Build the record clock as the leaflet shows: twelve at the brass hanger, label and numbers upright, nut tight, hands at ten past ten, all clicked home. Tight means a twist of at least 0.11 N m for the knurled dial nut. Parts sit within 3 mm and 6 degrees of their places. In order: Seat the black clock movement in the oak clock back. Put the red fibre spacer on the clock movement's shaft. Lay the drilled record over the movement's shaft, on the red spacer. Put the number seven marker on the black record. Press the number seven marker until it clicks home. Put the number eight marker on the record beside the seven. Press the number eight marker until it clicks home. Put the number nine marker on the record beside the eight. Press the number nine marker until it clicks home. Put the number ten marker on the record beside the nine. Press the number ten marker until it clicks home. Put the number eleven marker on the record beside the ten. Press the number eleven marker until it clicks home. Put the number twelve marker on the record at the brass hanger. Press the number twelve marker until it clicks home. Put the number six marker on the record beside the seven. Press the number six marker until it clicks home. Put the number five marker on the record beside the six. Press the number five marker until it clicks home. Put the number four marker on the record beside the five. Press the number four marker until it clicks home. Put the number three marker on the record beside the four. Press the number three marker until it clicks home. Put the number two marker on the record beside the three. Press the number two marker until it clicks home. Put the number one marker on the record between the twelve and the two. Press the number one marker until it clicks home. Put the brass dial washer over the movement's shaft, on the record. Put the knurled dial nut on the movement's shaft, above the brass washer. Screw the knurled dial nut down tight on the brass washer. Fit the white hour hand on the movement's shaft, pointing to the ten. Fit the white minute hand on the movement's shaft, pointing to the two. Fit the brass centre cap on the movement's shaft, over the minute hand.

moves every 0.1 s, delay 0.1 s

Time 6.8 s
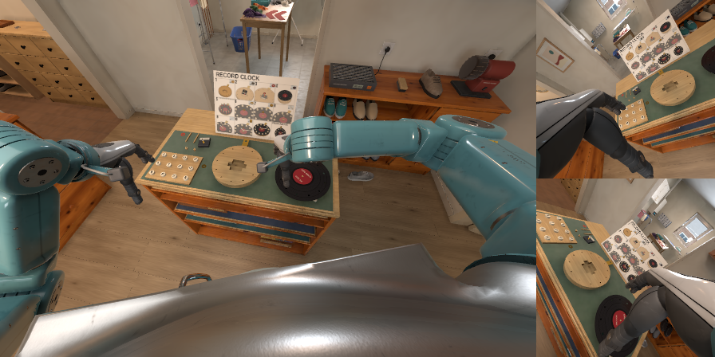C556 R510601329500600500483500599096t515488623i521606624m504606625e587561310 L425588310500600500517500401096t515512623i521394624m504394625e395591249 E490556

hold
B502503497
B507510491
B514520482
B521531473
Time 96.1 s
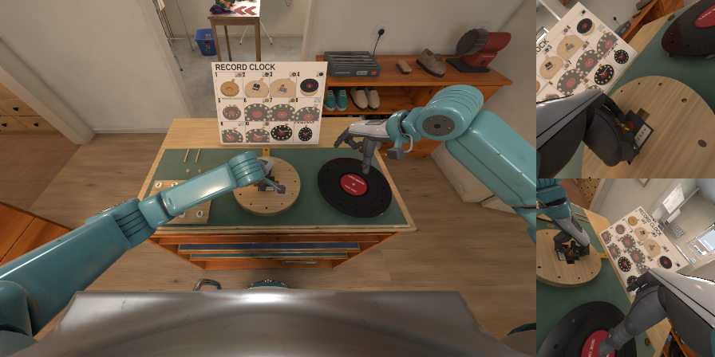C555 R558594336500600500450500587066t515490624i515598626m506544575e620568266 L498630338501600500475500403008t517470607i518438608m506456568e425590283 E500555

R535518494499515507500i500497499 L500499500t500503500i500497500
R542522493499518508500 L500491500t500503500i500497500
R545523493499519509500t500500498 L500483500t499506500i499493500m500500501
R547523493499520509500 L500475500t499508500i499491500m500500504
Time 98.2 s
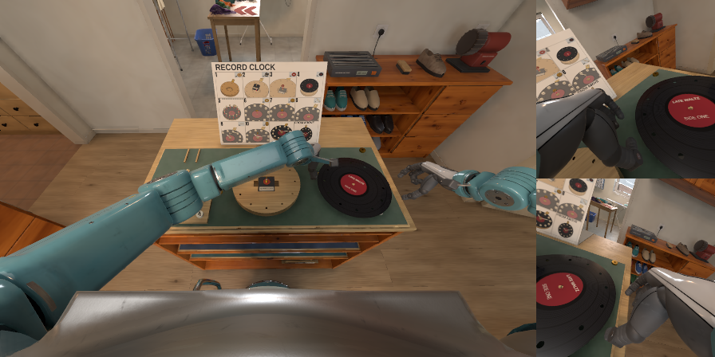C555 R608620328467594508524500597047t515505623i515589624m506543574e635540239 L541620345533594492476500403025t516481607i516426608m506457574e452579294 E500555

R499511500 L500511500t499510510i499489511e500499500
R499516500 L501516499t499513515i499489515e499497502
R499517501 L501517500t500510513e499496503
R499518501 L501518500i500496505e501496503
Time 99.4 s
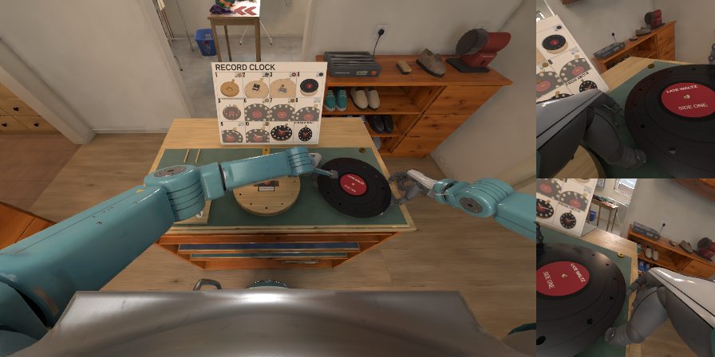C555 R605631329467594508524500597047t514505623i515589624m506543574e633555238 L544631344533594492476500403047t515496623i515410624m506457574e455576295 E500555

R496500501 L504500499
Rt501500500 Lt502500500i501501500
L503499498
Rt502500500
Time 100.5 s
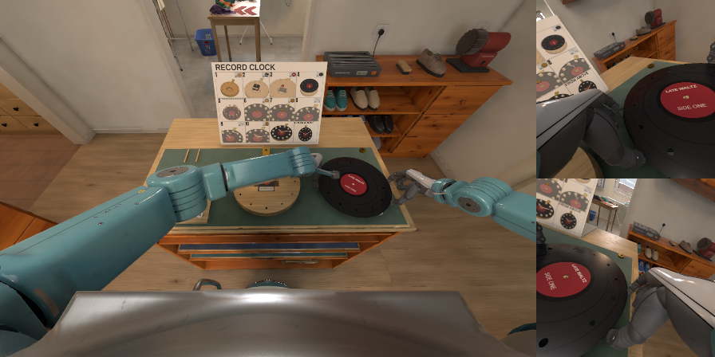C555 R604630329468594508524500597047t513504622i515590624m506543574e633555238 L545631344533594492476500403047t513496623i515410624m506457574e456576295 E500555

R497484501 L501483498t503499500e496487508
R492479502500498500500t503501501i502498501 L496479497500499499500e490490507
R485477504500496500500t502501501 L488477495500497499500
R474479508500493501500t503501501 L477480492499494499500i502503500
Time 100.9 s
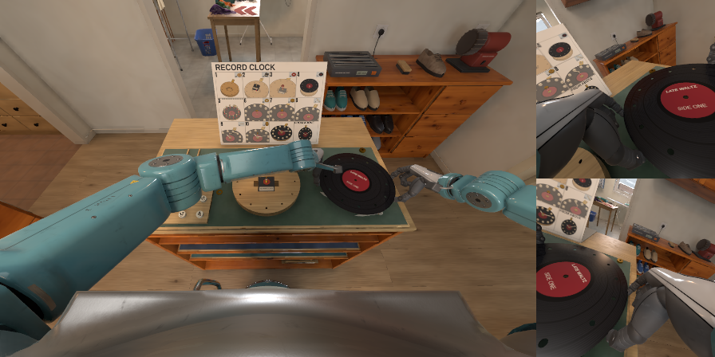C555 R603624329467594508524500597048t512504622i515590624m506543574e634550238 L544624344533594493477501403047t513495623i515410624m506457574e453571298 E500555

R465486510500491501500 L468486490499492500500t502500499
R460493511500490501500t503501500 L462492488500491500500t501499499
R458497512500489500500t502501500 L461495487500490500500t500499500
R456498513501488500500i501498500 L460498487499490500500
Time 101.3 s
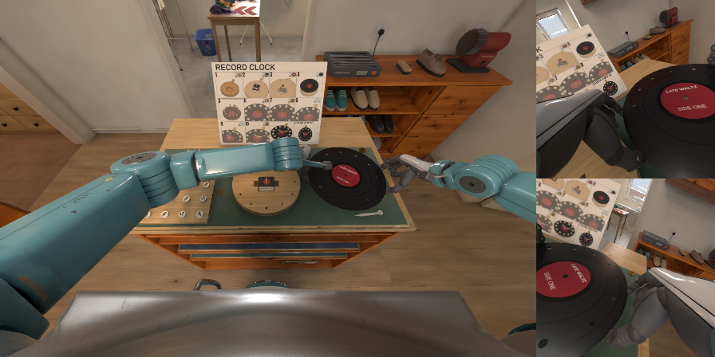C555 R591618333466594504513500599047t512504623i515589624m506543574e632557241 L531618341534594497488501401047t513495622i515411624m506457574e440572299 E500555

R455498513501488501500t501501500 L460499488499490500500
R455499513500489501500 L460500488500490500500t500500501
R455500513500489500500 L461500488500490500500
R455500513500489500500 L461500488500490500500i501502501
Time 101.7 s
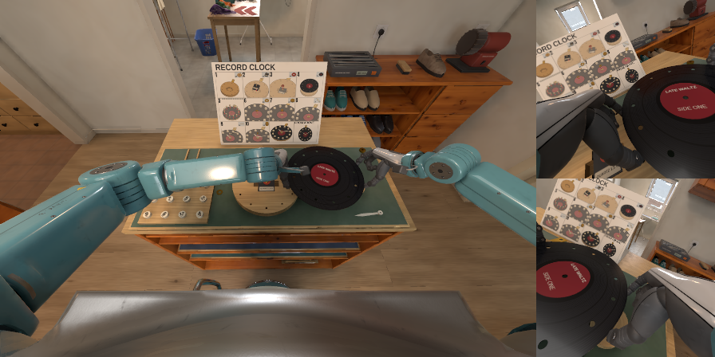C555 R574617338466594499497500600047t511505623i515589624m506543574e626570250 L513617336534594502504501400046t512495623i515411624m506457574e425575296 E500555

R455499512500488501500 L461500488500490500500t500499500
R454499512500488501500 L462500488499489500500e472500489
R454500512500489500500 L462500489499489500500
R453500512500489500500i500499500 L463499489500490500500i501501500
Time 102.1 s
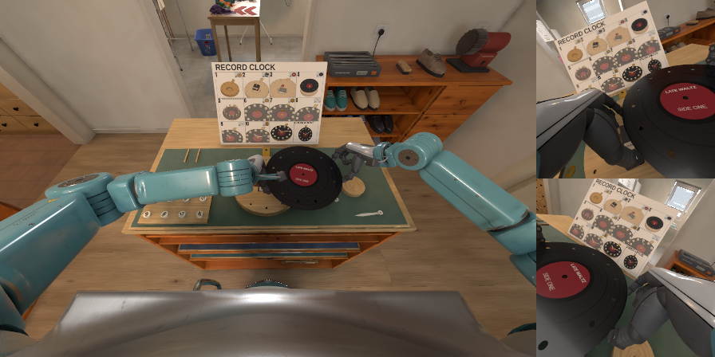C555 R556617343467594493481500598046t511505623i515589624m506543574e616579261 L497618331534594507520500402046t511495623i515411625m506457574e413577290 E500555

R453500511500489500500 L463499489500490500500
R455500510500489500500 L465500490500490500500
R458500510500490500500 L469501491500491501500i501501500e479496488
R465501508500492501500t502501501 L474501492500493501500
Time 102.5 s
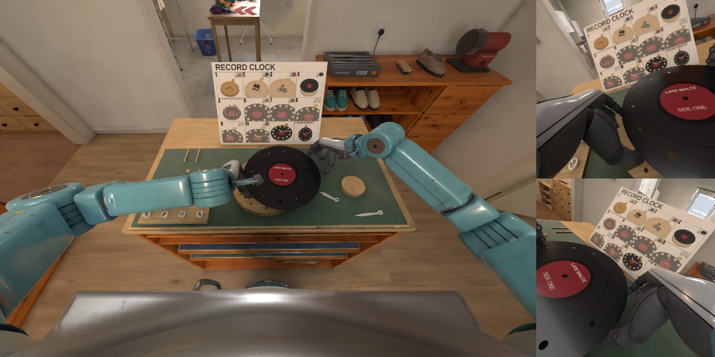C555 R537617348468594488466500594046t511505623i515589624m506543574e604583273 L481617327533594512535500406046t511495623i515411624m506457574e402577284 E500555

R472502506501494501500 L480502494500494500500
R481505503501496500500 L488504496i501501500
R489505502500497500500 L494505498500498500500
R494504501 L498504499
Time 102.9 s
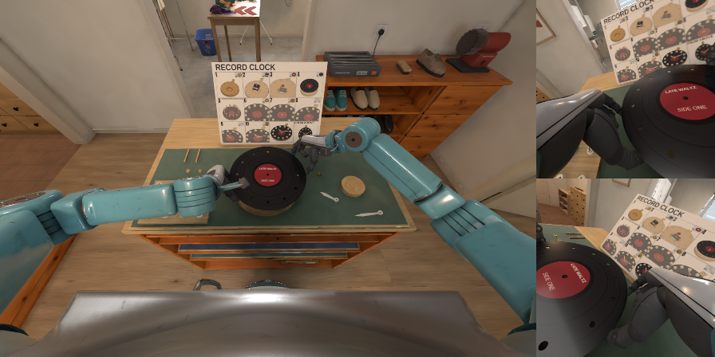C555 R526619350470594486458500591047t510504624i515589624m506543574e596584279 L472619325531594515543500410046t510495623i515411624m506457574e396576280 E500555

hold
Ri501500500
Rt503502500
Li501500500
Rt503502500
hold
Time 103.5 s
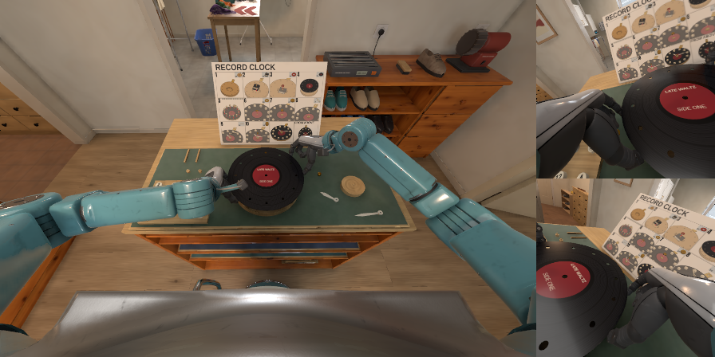C555 R525619351470594485456500590047t510505623i515590624m506543574e595584280 L471620324531594515544500410047t511495623i515410624m506457574e396577279 E500555

L501500500500501500500i501501500
Ri501499500
hold
R499501499 L501501501499501499500
R499502499499501499500i501499500 L501503502
R499504499498501498500 L501505502499501498500
R499505500498501498500 L501506502498501498500t501500500
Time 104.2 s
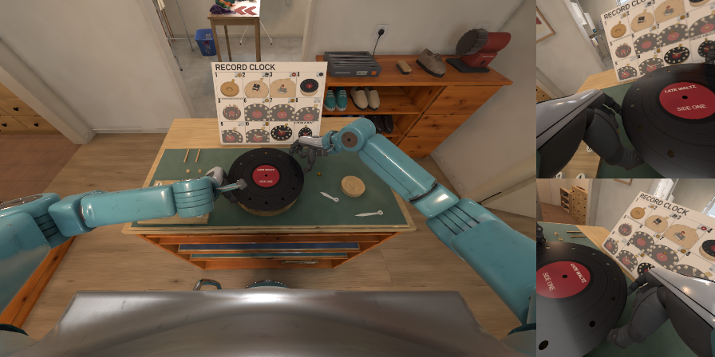C555 R525620351470594485457501590047t511505623i515589624m506543574e595584280 L471621325532594514543499410046t510495623i515410624m506457574e395576279 E500555

R499509500 L501510502499501498500
R499512499499500499500 L501513501
R498512499i500499500 L501512500i502502501
R498510499 L501509500
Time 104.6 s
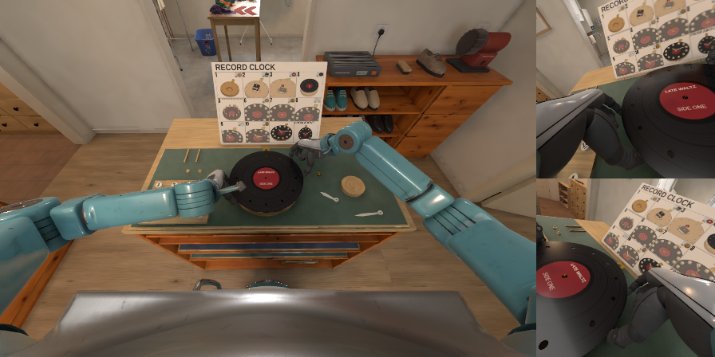C555 R525624351472595483458504591047t511505623i516589624m506543574e594585280 L471625325533593513543497410047t511495623i515411624m506457574e395578277 E500555

R498509499 L501508500
R499509499 L502508499
R499508500 L502507499i501501500
R499507500 L501506500
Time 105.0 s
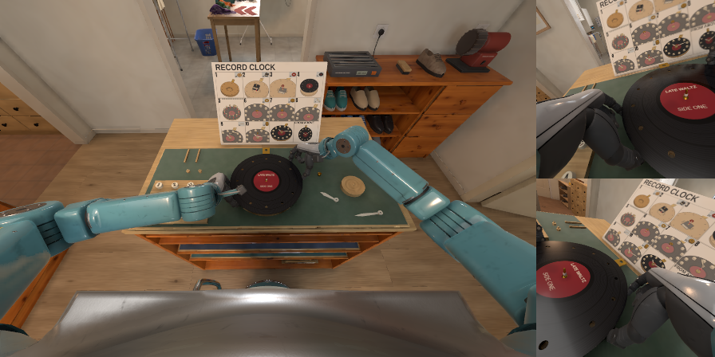C555 R525628351473595483458504591047t511505623i515589624m506543574e593586279 L471629325534593513543497410047t511495623i516411624m506457574e395579276 E500555

R498504499i500499501 Lt502500500
L501501500i500501500
Lt503501500
Ri501499500
R499501499 Lt503500500
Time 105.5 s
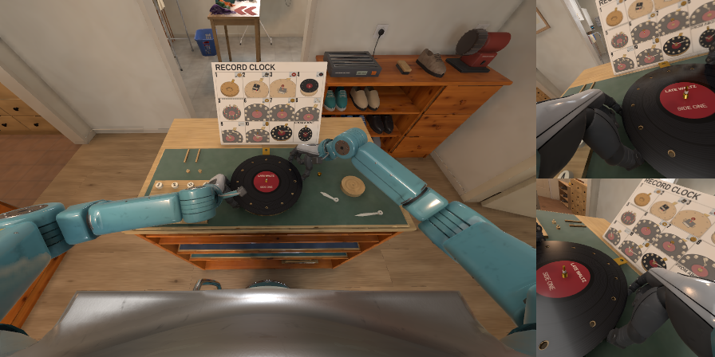C555 R525629351472595483458504591046t511505623i515589624m506543574e593587279 L471630325534593513543497410047t512496623i515411624m506457574e395580276 E500555

Lt503500500
R500501499 L500500500t503500500
R504501502 L496499498t503500500
R509499504 L491498495t503500500e491493497
R510490504 L491490495i500500499
R507481502t502499500i500501500 L492481497500501500500i500499500
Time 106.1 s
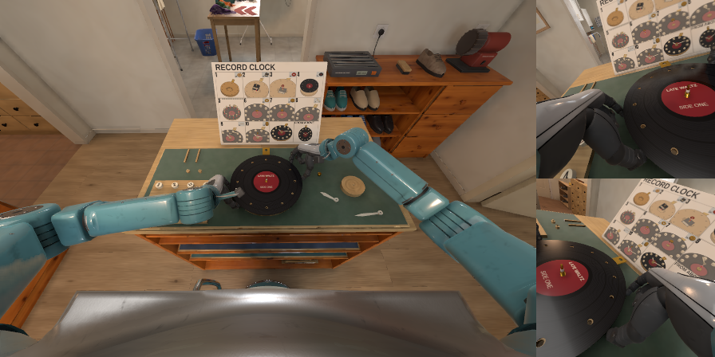C555 R527629352472595483458504590045t513506624i516588624m506543574e593586279 L469630324534593513542497410047t515496623i516412624m506457574e393579275 E500555

R509472498501499498500i499501500e513488503 L486477499500508503500t499500500
R515468493503498496500e520485500 L475478500500515506500
R524465487505497493500t501499500 L463482500501523508500
R532464482506497491500 L456488498502528509500
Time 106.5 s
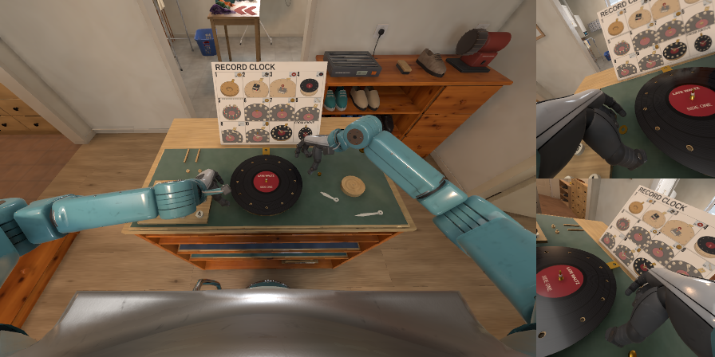C555 R532618351475596485457503590046t514505624i515589624m506543574e599581280 L463621323531595509532499405047t515496623i515411624m506457574e386570273 E500555

R536464480506496490500 L452492497502531510500
R537466480506496490500 L452494498502531511500
R535468482506496490500 L452494499502531511500
R532472483506496491500 L453495499502531511500
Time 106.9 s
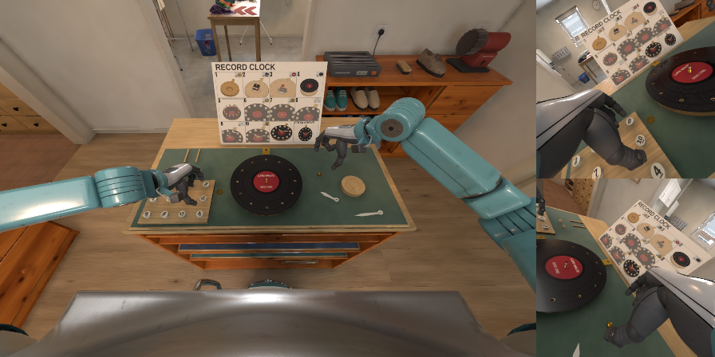C555 R547603344489599494453500588047t515505624i515589624m506543574e612573274 L443618322519598501490503401047t515496623i516411624m506457574e371554259 E500555

R524479487504497493500 L455495498502529510500
R515487492502499496500 L460495498502525509500
R507493497501499498500 L470496499502519506500
L481498500501513504500
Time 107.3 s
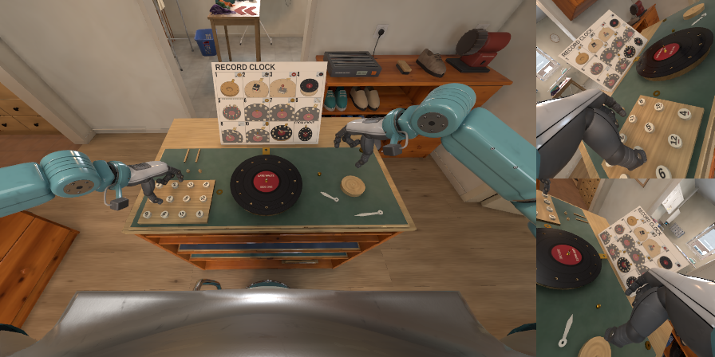C555 R557594338499600500449499586047t515505624i515589624m506543574e620566269 L423615321504600499451501413047t515496623i516411624m506457574e366544248 E500555

L491499500500507502500
L497500500500503501500
hold
hold
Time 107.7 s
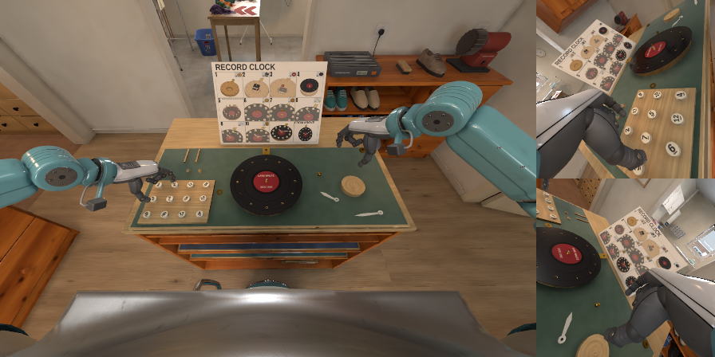C555 R558593338500600501449499586047t515505624i515589624m506543574e620565268 L418615321501600500440501420047t515496623i516411624m506457574e365543246 E500555

hold
Lt501502501i501498501m500500505
Lt501507501i503493501m499496522
Lt500512501i506487501m499473543
Lt500513499i506488499m500448543
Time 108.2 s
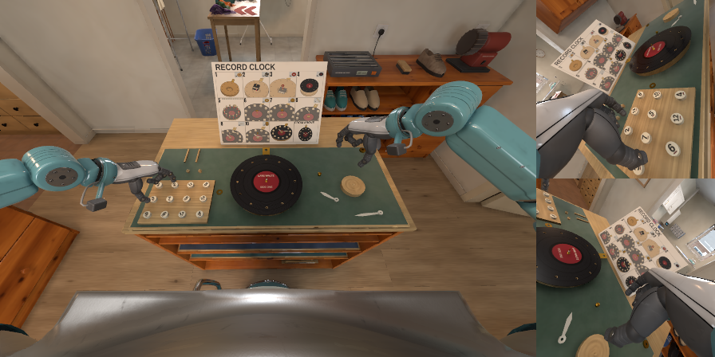C555 R558594338500600501449499586047t515505624i515589624m506543574e620565268 L418615321500600500440500420052t515499624i517407625m506457583e365543246 E500555

Li505493498m501445525
Lt500504499m501467506
Lm501484500
hold
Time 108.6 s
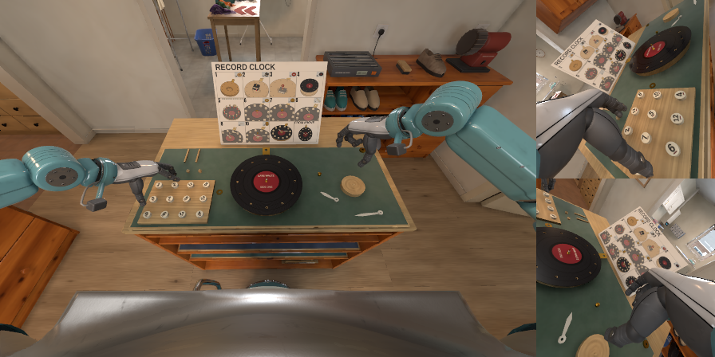C555 R558594338500600501449499586047t515505624i515589624m506543574e620565268 L418615321500600500440500420096t515512623i523399626m506400626e365543246 E500555

hold
L500502500t500496501i501502500m500506500
L500504500t500491502i501507500m500511500
L500506500t500487501i500508499m500511500
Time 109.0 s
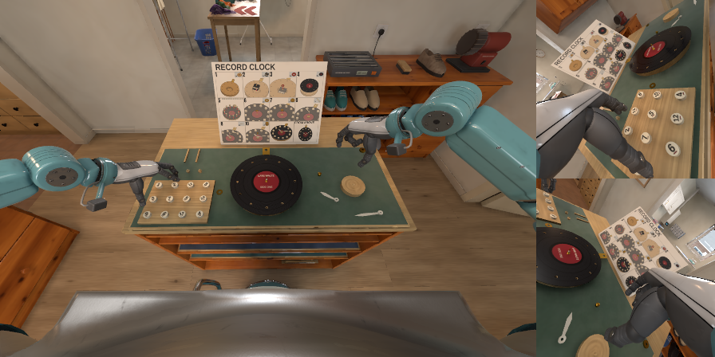C555 R558594338500600501449499586047t515505624i515589624m506543574e620565268 L418615321500600500440500420096t515511623i523400626m506396626e365543246 E500555

L500506500t500487500m500511499
L500506499t500490500i500507499m500512500
L500506499t500490500i500511500m500512500
L500506500t500489500i500512500m500510500
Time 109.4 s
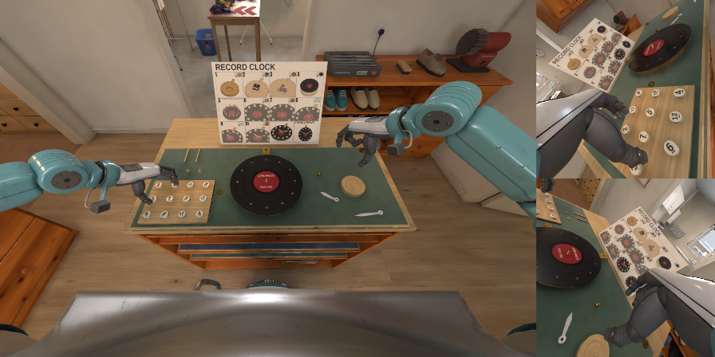C555 R558594338500600501449499586047t515505624i515589624m506543574e620565268 L418617321500600500440500420070t515496625i524410625m506411625e366544246 E500555

L500506501t500496500i500501500m500501500
L500506500t500502500i500501500m500501500
L500506500t500498500i500503500m500502500
L500505500t500498500i500502500m500502500
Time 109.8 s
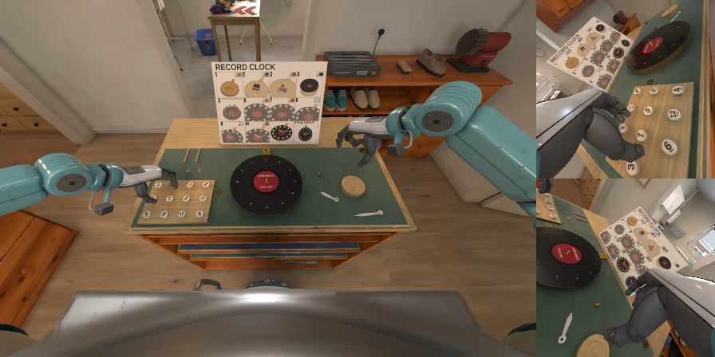C555 R558594338500600501449499586047t515505624i515589624m506543574e620565268 L418620321500600500440500420056t515489625i524418626m506418625e366544247 E500555

L500504500t500493499i500503499m500503499
Lt500497500i500501500m500501500
L500501500t500497500i500502500m500502500
Lt500501500i500500501m500500501
